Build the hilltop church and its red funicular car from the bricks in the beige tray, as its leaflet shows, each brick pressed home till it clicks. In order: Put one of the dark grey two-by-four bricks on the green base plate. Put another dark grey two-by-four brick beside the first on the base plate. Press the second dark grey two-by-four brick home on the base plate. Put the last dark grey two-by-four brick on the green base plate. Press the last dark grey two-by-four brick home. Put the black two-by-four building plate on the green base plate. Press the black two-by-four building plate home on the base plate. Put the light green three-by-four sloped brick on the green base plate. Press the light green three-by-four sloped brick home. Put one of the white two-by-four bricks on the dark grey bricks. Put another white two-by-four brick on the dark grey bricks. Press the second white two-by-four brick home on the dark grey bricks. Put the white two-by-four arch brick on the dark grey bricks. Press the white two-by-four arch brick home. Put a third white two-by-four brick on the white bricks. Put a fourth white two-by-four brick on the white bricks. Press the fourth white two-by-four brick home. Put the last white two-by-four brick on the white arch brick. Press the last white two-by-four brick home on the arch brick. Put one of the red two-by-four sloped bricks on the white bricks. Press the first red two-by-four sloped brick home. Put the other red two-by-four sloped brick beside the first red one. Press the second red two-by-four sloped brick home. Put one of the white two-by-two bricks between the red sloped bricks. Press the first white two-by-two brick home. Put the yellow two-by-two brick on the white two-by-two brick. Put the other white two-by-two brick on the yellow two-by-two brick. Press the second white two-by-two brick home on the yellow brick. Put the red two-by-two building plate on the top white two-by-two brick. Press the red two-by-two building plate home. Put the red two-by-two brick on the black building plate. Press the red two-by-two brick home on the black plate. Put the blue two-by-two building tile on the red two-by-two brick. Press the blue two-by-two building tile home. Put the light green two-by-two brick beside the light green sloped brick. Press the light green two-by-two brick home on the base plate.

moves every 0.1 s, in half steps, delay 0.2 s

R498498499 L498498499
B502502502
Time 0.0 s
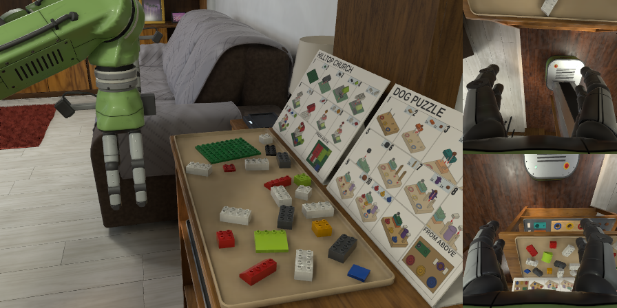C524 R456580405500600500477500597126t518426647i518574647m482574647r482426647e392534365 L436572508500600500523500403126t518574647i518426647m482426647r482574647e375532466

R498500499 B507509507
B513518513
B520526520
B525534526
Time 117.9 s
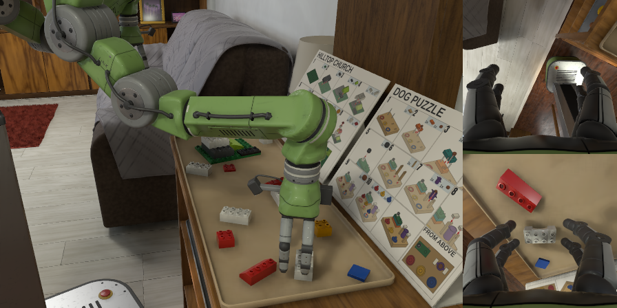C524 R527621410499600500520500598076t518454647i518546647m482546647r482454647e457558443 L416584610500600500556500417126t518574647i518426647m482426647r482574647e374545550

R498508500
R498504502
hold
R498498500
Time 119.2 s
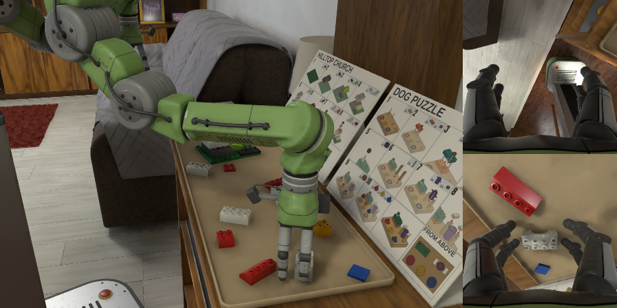C524 R526624410500600500520500598076t518454647i518546647m482546647r482454647e457559443 L416584610500600500556500417126t518574647i518426647m482426647r482574647e374545550

R498498500m500490500r500510500
hold
hold
hold
Rm500495499r500505499
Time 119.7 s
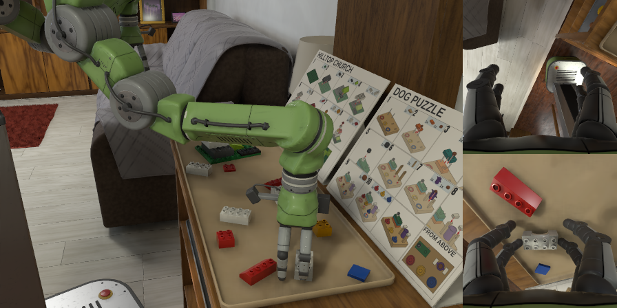C524 R526624410500600500520500598076t518454647i518546647m482538647r482462647e457559443 L416584610500600500556500417126t518574647i518426647m482426647r482574647e374545550

Rm500492499r500507499
Rm500490498r500509499
Rm500489498r500511499
Rm500488498r500512499
Rm500487498r500514498
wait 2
R498484504
R494468510500502500500
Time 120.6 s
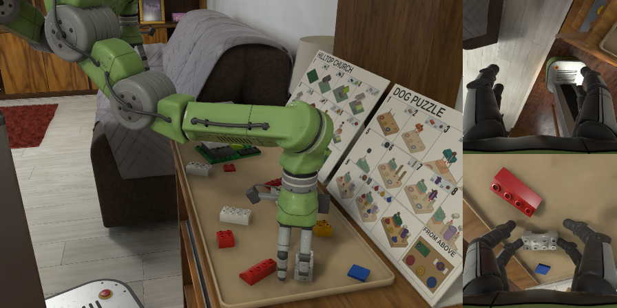C524 R526624410500600500520500598076t518454647i518546647m482537646r482462647e457559443 L416584610500600500556500417126t518574647i518426647m482426647r482574647e374545550

R488454534500506500500
R481446560500512500500
R471458590500520500500
R463478614500524502500
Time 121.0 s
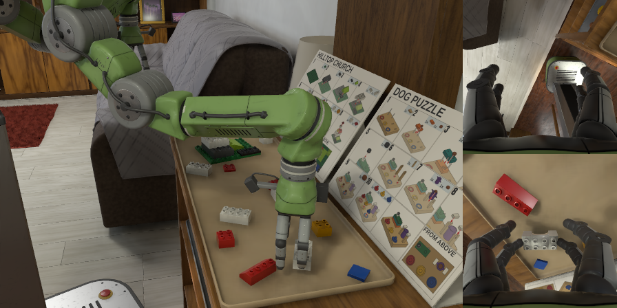C524 R525617415501600500523500597076t518454647i518546647m482537646r482462647e453559447 L416584610500600500556500417126t518574647i518426647m482426647r482574647e374545550

R461492626500526502500
R461498628502528500500
R461500626502528500500
R459502626502526502500
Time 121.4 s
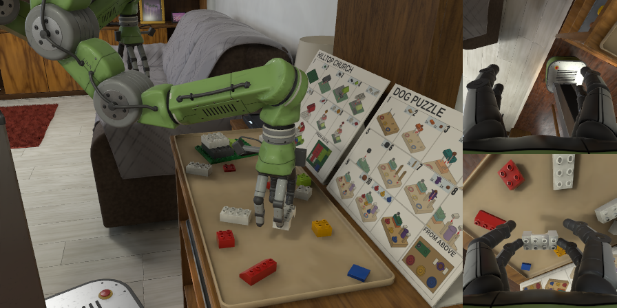C524 R518612440501600498540501592076t518454647i518546647m482537646r482462647e441563456 L416584610500600500556500417126t518574647i518426647m482426647r482574647e374545550

R461502626502526502500
R461500626502528500500
R459500626502528500500
R459500626504526502500
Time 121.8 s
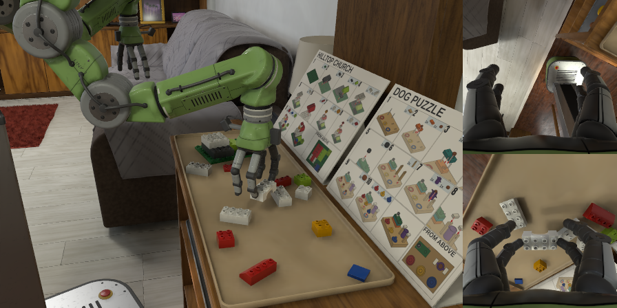C524 R510613468500600498558502581076t518454647i518546647m482537646r482462647e434565461 L416584610500600500556500417126t518574647i518426647m482426647r482574647e374545550

R461500626502526502500
R461500626502528500500
R461500628502528500500
R461500626504526500500
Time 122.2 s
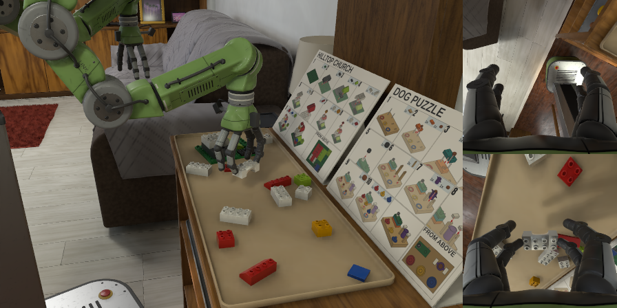C524 R502613496500600497573502568076t518454647i518546647m482537646r482462647e434566465 L416584610500600500556500417126t518574647i518426647m482426647r482574647e374545550

R461500626504526500500
R461500620502526502500
R467500600502522502500
R475502576502516500500
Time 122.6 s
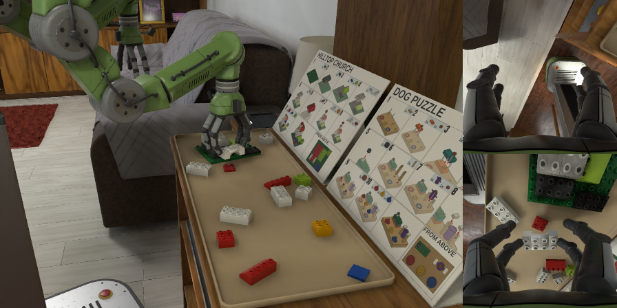C524 R494613523500600498586501552076t518454647i518546647m482537646r482462647e439566475 L416584610500600500556500417126t518574647i518426647m482426647r482574647e374545550

R486510544504510500500
R494516516
R498512502
hold
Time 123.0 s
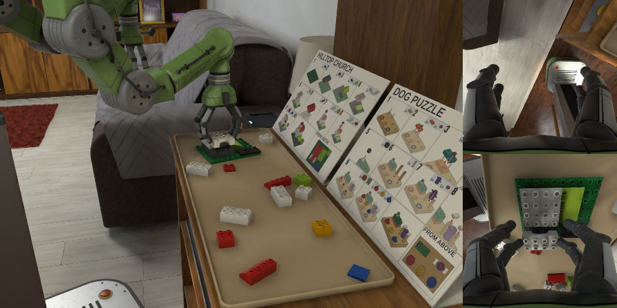C524 R490615538499600498591502542076t518454647i518546647m482537646r482462647e441565480 L416584611500600500556500417126t518574647i518426647m482426647r482574647e374545550

hold
hold
hold
hold
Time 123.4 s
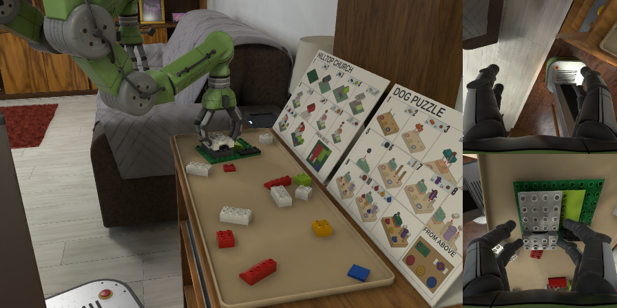C524 R490616538499600499591501542076t518454647i518546647m482537646r482462647e441565480 L416584611500600500556500417126t518574647i518426647m482426647r482574647e374545550

hold
R500500496
hold
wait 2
R498500502
